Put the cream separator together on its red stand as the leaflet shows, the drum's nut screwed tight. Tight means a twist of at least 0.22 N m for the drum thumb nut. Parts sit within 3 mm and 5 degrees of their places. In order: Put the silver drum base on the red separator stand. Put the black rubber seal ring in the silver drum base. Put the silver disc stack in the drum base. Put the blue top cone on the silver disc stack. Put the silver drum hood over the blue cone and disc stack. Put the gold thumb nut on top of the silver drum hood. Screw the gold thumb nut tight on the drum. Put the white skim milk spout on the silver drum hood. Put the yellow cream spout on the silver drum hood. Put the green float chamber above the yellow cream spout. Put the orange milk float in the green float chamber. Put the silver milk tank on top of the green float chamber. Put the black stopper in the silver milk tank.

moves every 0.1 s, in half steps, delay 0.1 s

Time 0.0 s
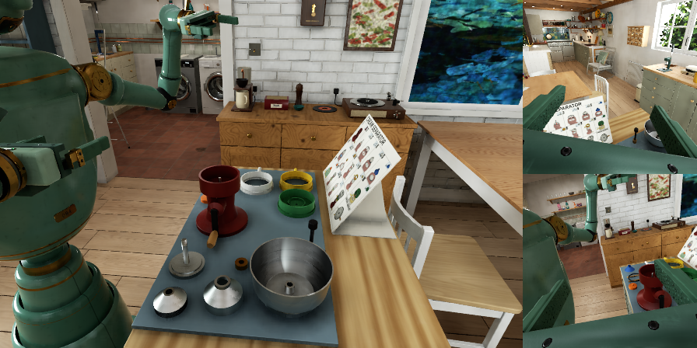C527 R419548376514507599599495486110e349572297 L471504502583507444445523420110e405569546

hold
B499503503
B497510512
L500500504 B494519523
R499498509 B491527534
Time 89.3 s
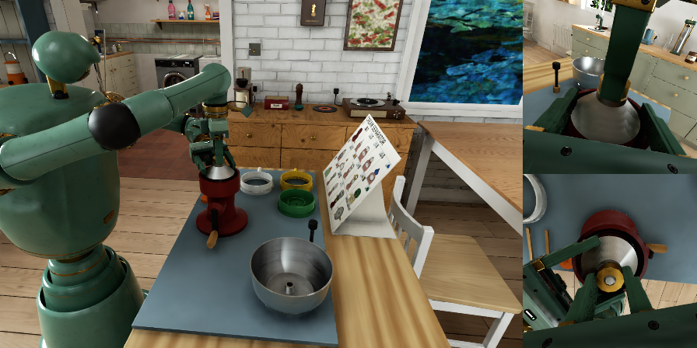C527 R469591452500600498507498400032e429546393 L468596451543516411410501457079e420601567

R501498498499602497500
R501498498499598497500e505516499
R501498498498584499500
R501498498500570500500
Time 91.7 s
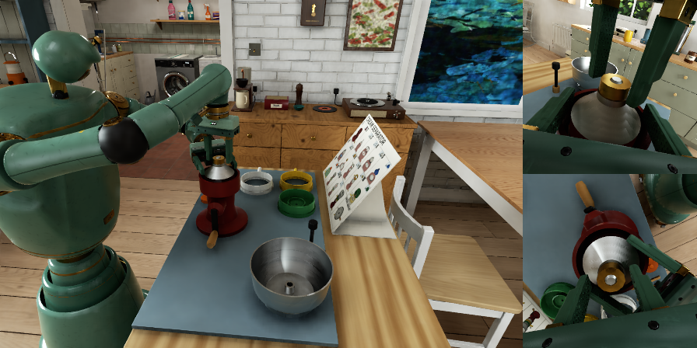C527 R469591452500600498405500532050e431553393 L469596451542516411409501458088e420601567

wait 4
R497498498
hold
hold
hold
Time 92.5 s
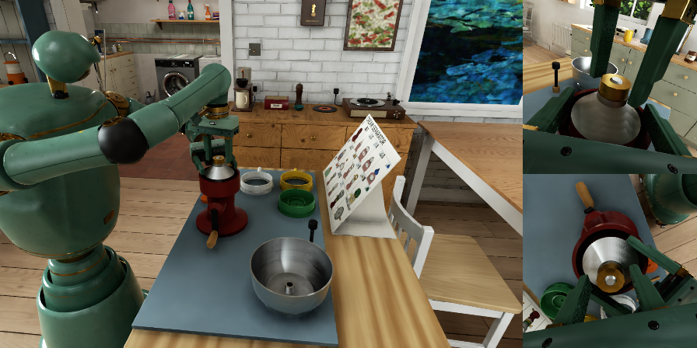C527 R469591451500600498405500532050e431553393 L469596451542516411409501458088e420600567

R499500502500462500500
R499500502500422500500
R498498499500406500500
R498498499502404501500
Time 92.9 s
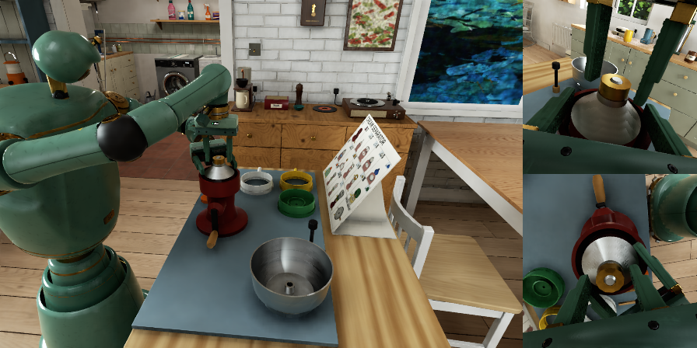C527 R469591452500600498401499487050e430551393 L469596451542516411409501458088e420600567

R498500499502404501500
R500498500500406500500
R499498502500406500500
R499498502502406501500e497494498
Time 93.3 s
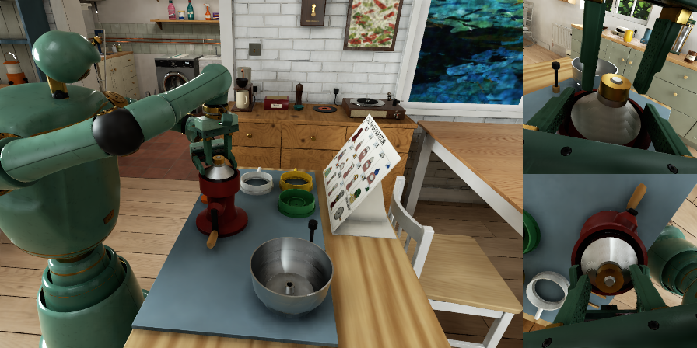C527 R469591452500600498434498425050e429547393 L469596451542516411409501458088e420600567

R498500499502406501500
R498500499502412501500
R500498500500444500500
hold
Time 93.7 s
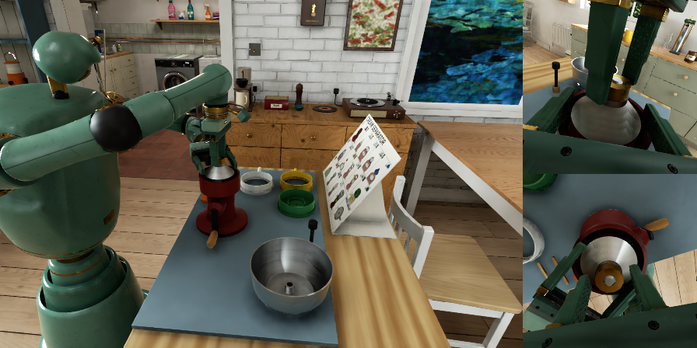C527 R469591452499600498487498401050e429546393 L469596451542516411409501458088e420601567

hold
R498500499501500498500
hold
R497498501500500500500
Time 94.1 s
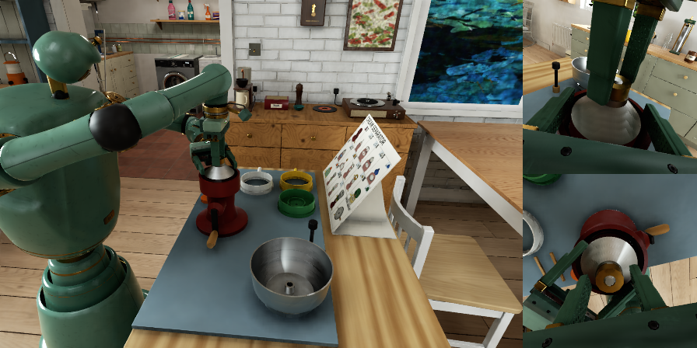C527 R469591451500600499489499401050e429546393 L469596451542516411409501458088e420601567

hold
R500496500 L498498503
R498480499 L491490515
R500464496500500496500 L486480531
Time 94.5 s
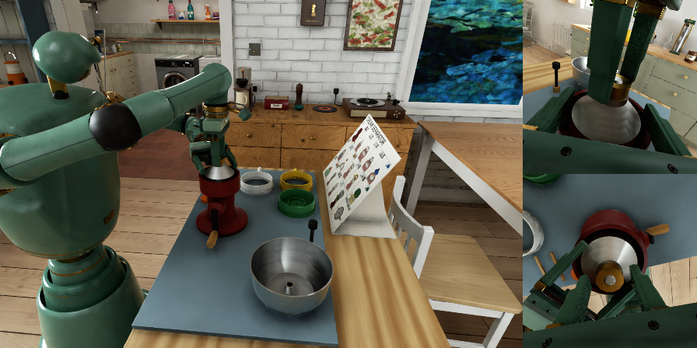C527 R469590451500600498489498401050e429545393 L468596453542516411409501458088e420600568

R511464474499498486500 L491464541503498502500
R524474449500494474500 L507456546507494504500
R533492431501494468500 L532472559510492506500
R537506424500494465500 L552498576512492507500
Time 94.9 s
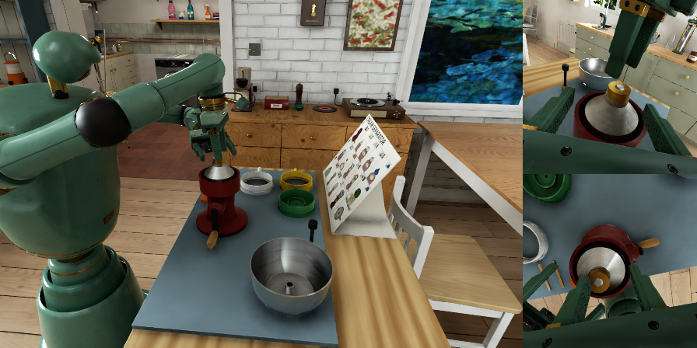C527 R474584442517599499492500400050e426542383 L470589463545521413411500454088e416590576

R540516424499492467500 L561518584514492508500
R540520424499492467500 L561532584513490510500
R538522422500494465500e477540418 L559540583514490511500e479482520
R537524424500494465500 L558544582515490509500e484488514
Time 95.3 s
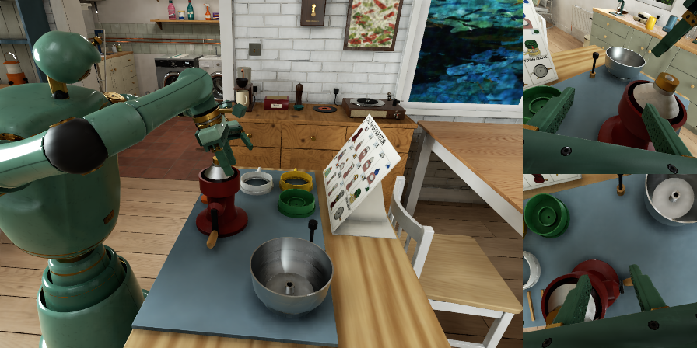C527 R482589426541591501498502400050e422549364 L483595482549533419415499448088e411584582

R537522424500494465500 L556546581514490508500e491496506
R537522424500494465500 L557552579514490508500
R535520428500494465500 L555554578515490509500
R534520429499494467500 L552556576515490509500
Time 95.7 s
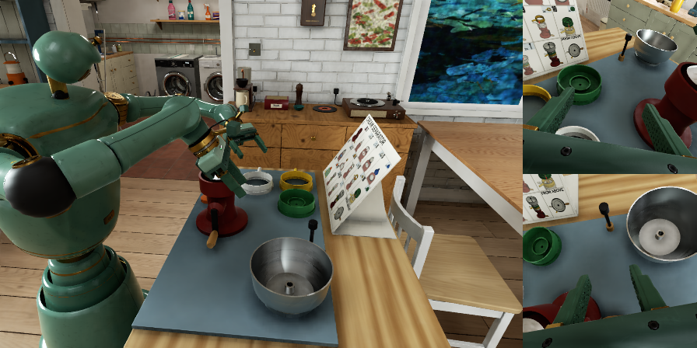C527 R490594409563578504503502400050e414559349 L495606499551544427418499442088e409584583

R530518436498494468500 L549558570514490508500
R525516445500494474500 L542560561514490508500
R521512454501496479500 L532560550512492507500
R515508464500498484500 L524556538510492506500
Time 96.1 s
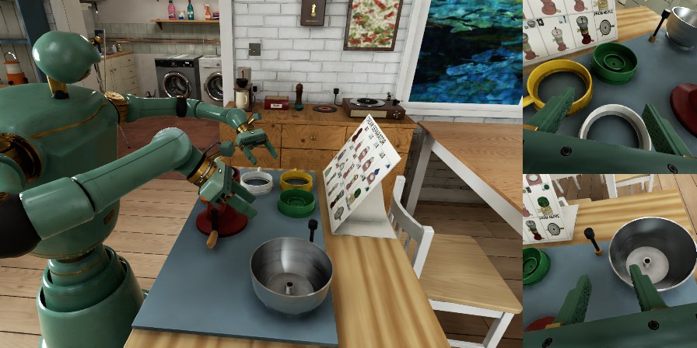C527 R496598397577564507508501400050e406567339 L505619512553554434422499437088e411586581

R507504481499498490500 L516548524509492505500
L508540514
L501522505503498502500
L499506502
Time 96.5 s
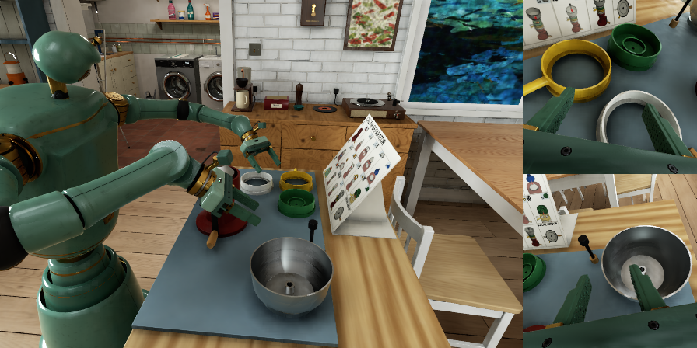C527 R497598395579561507509500400050e405569338 L507628516553558439425500434088e412588580

hold
hold
L500510500501500498460
L500522500501500498460
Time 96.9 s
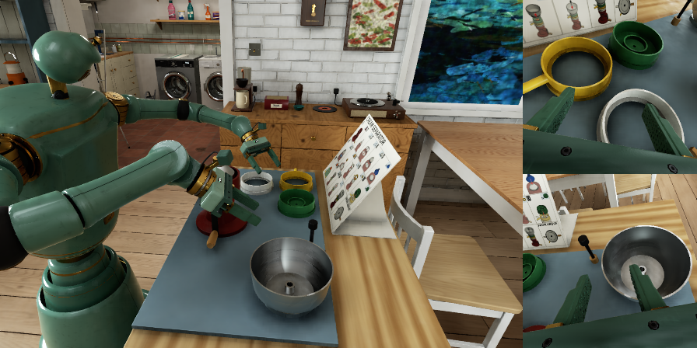C527 R497598395579561507509500400050e405569338 L507628516553559439425500434073e412588580

L499528502500500500463
L499528502
L500522500
L498516499
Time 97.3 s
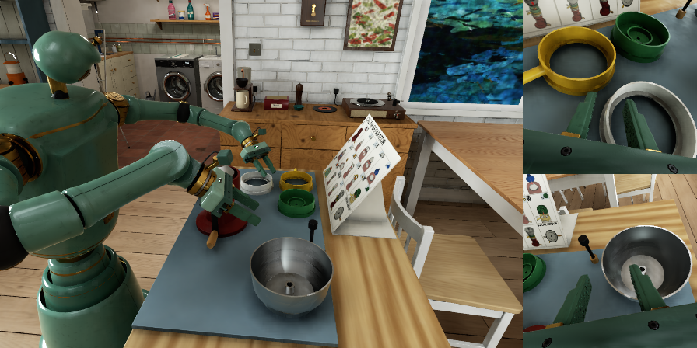C527 R497598395579561507509500400050e405569338 L507634516553559439425500434036e413591579

L498508499
hold
hold
hold
L499498502500498500464
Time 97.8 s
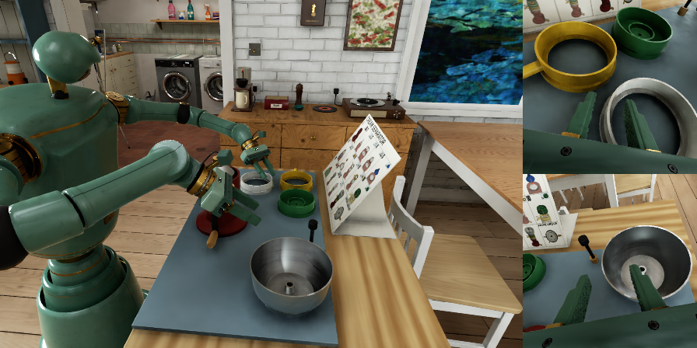C527 R497598395579561507509500400050e405569338 L507636516553559439425500434036e412592578

hold
L498498499
hold
hold
hold
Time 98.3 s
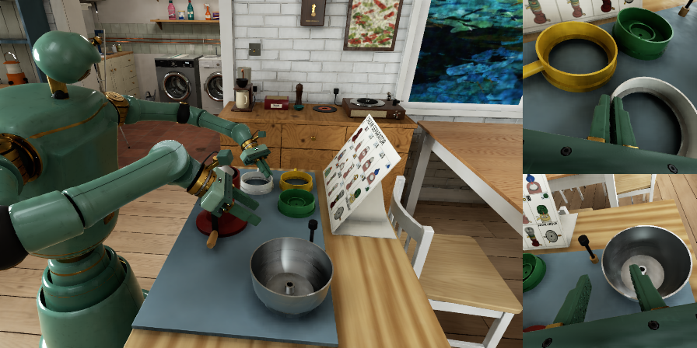C527 R497598395579561507509500400050e405569338 L507636516554559440425500434004e412592579

L500480500
L498460499
L497438498500502500500
L497424493
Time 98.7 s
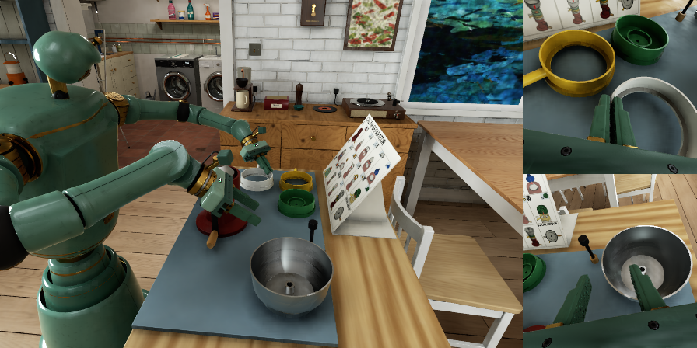C527 R497598395579561507509500400050e405569338 L507628516554558439425500434004e412588580

L494410487
L489400477e504458505
L483398466498502499500e505456503
L478400459
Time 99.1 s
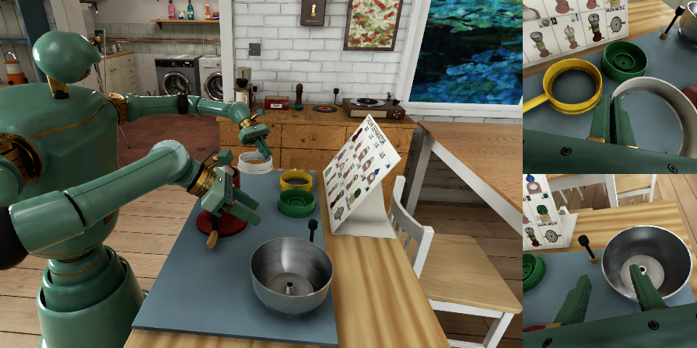C527 R497598395579561507509500400050e405569338 L505608511553558439424500435004e413580581

L476406448
L472412438
L466422430500502500500
L463430423
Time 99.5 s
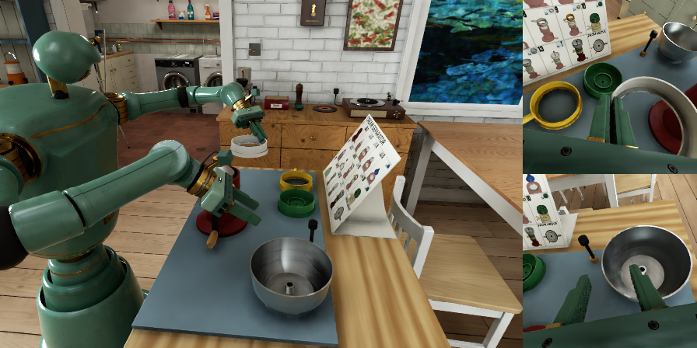C527 R497598395579561507509500400050e405569338 L499589498553558438424500435004e416573578

L461436418
L459442414500502500500
L458448411
L457454410
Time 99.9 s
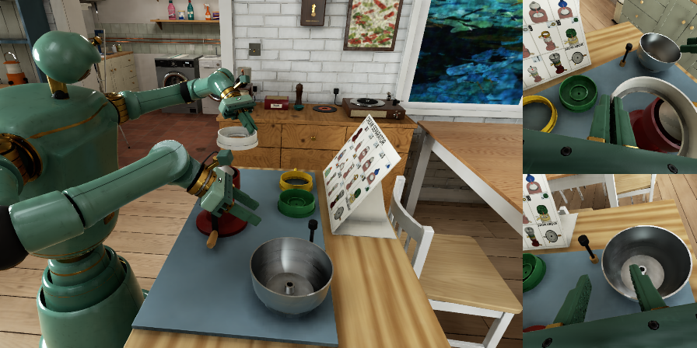C527 R497598395579561507509500400050e405569338 L491577480552558438423500436004e423566571

L456466407
L455484409500502500500e533472450
L466520432
L481556462
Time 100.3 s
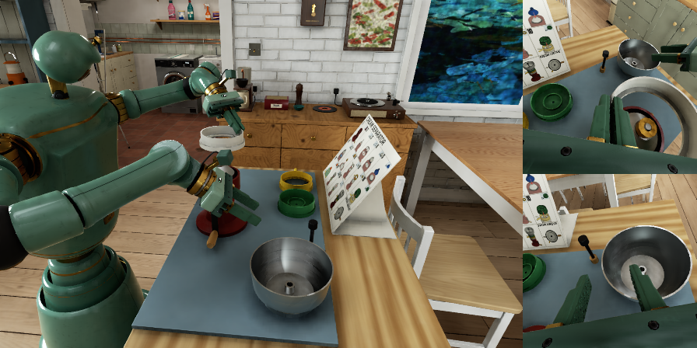C527 R497598395579561507509500400050e405569338 L482574462552558438423501436004e430561562

L492568486
L497562498
L497546501
L497534501
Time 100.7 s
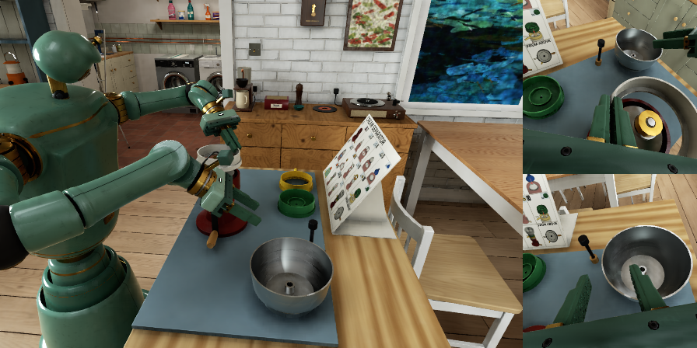C527 R497598395579561507509500400050e405569338 L481587460552558437423500436004e431569562

L499518502
L499506502
hold
L498498499
hold
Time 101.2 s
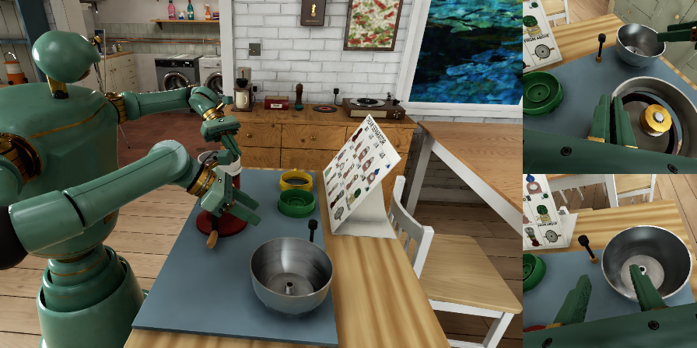C527 R497598395579561507509500400050e405569338 L481590460552558437423500436004e431570562

hold
L498506499501500498500
L497512498504498498500
L496518500
L497520501503498499500
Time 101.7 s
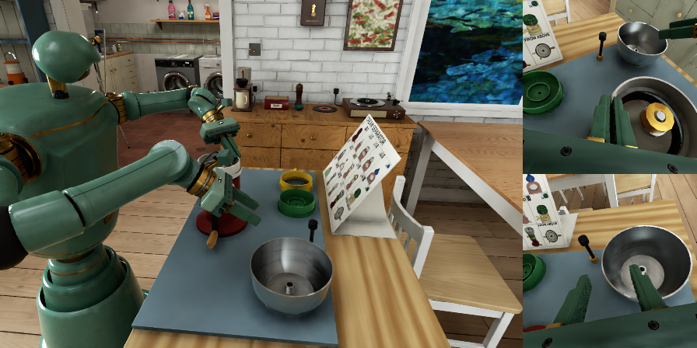C527 R497598395579561507509500400050e405569338 L481592459553559439423502436004e431571561

L499518502
L498512499
L498506499
hold
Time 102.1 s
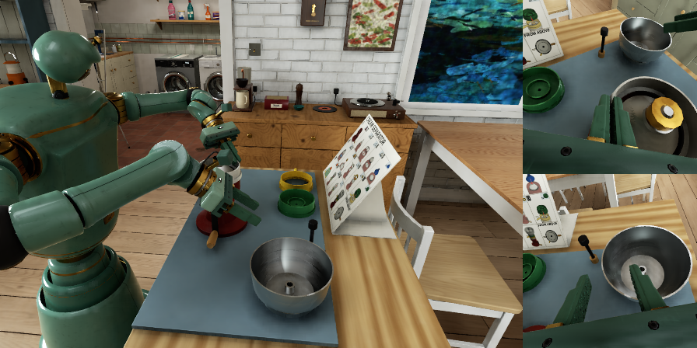C527 R497598395579561507509500400050e405569338 L481595459554559440424503435004e431572561

hold
L499500502500500500520
hold
hold
hold
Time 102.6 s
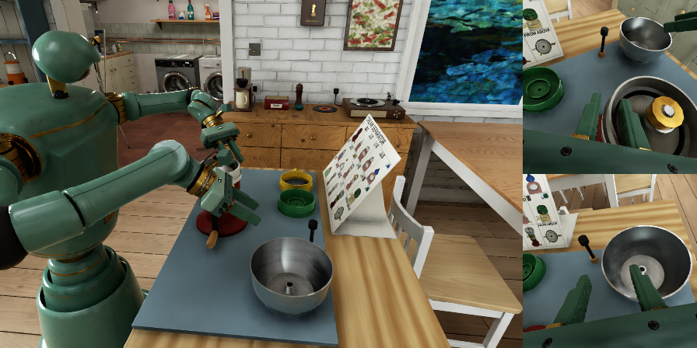C527 R497598395579561507509500400050e405569338 L481596460553559440424503435024e431572561

hold
hold
L498480499500500500512
L501462503
L517464518
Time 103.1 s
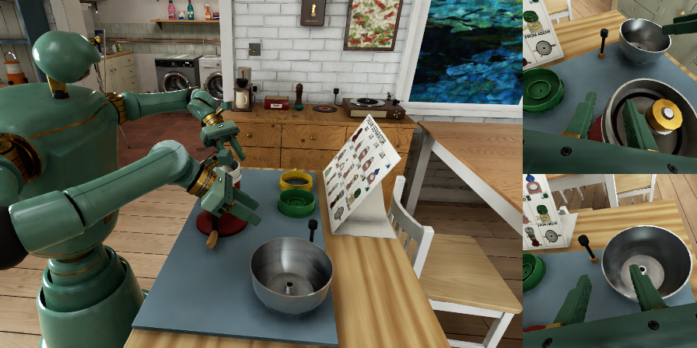C527 R497598395579561507509500400050e405569338 L481592460553559440424503435036e431570561

L536480536498502499500
L550508552497504498500e481508528
L560534563497504498500
L562546564497504501500
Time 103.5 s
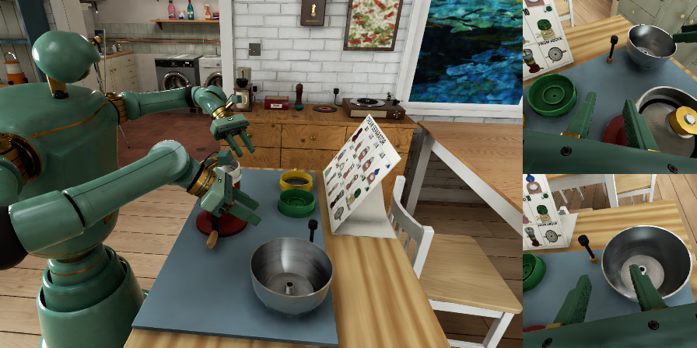C527 R497598395579561507509500400050e405569338 L491593470553558437422503437036e428572567

L563550562497504501500
L561552561498504499500
L558554562497504498500
L558556562
